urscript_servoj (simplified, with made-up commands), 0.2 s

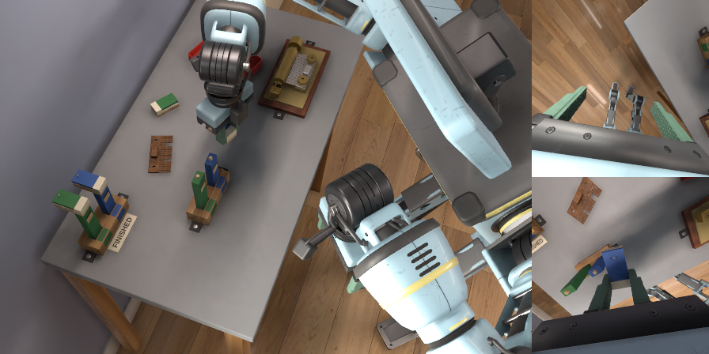R joints 147 44 -98 104 -71 95 -61, 495 -212 170, 0 0 -100, -86 -51 0, 29. L joints 151 35 -87 111 119 -99 79, 413 128 238, 0 0 -100, 0 -100 0, 110. Torso joints 329. Base. Camera 670 418 1127, -19 -46 -87, -94 35 2
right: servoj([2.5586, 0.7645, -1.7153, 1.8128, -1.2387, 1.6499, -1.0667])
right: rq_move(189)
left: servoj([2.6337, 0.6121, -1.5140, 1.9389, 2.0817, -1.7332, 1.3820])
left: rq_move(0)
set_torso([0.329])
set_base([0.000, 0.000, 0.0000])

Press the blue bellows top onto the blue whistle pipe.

right: servoj([2.5527, 0.6953, -1.7075, 1.7064, -1.2359, 1.6654, -1.2668])
right: rq_move(255)
left: servoj([2.6315, 0.6130, -1.5151, 1.9404, 2.0801, -1.7314, 1.3818])
set_base([0.000, 0.000, 0.0002])
